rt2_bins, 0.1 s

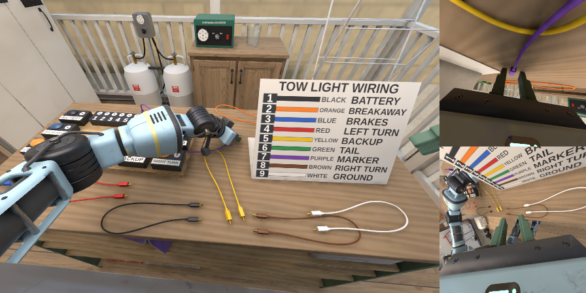R 424 -342 1119, 10 58 -81, 3 -82 -58, 26. L 667 -12 880, 49 -51 -70, 73 68 1, 26. Base. Head 5 47. Camera 178 7 1345, 68 6 -73, 8 -100 0

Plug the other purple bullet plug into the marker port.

0 128 128 128 128 128 128 196 129 128 126 128 128 128 196 128 128 128 128 128
